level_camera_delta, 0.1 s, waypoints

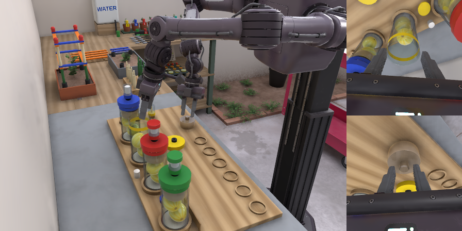R 59 647 1156, -13 94 -32, 92 0 -39, 33. L -95 494 906, -23 97 5, -21 0 -98, 64. Base. Camera 727, 0 49 87, 100 1 0

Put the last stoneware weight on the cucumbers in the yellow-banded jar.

R500509497500500500475 L573519490496535490535 B500500500
